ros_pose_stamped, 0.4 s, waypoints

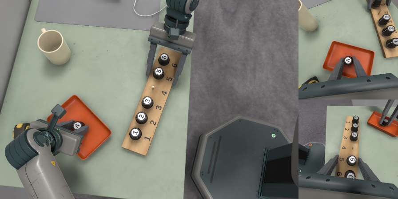R 529 -116 19, 4 54 -84, 100 -7 0, 80. L 732 117 20, -3 -41 -91, -100 8 -1, 37. Camera 469 218 830, 9 -29 -95, -96 -28 -1
right_pose: {position: {x: 0.5292, y: -0.1164, z: 0.0195}, orientation: {x: -0.703, y: -0.653, z: -0.206, w: 0.191}}
right_gripper: {position: 0.0795}
left_pose: {position: {x: 0.7322, y: 0.1166, z: 0.0202}, orientation: {x: 0.665, y: -0.718, z: 0.143, w: 0.150}}
left_gripper: {position: 0.0367}

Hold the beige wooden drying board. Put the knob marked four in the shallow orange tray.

right_pose: {position: {x: 0.5292, y: -0.1155, z: 0.0175}, orientation: {x: -0.706, y: -0.651, z: -0.205, w: 0.187}}
right_gripper: {position: 0.0975}
left_pose: {position: {x: 0.7323, y: 0.1171, z: 0.0200}, orientation: {x: 0.665, y: -0.718, z: 0.143, w: 0.152}}
left_gripper: {position: 0.0537}
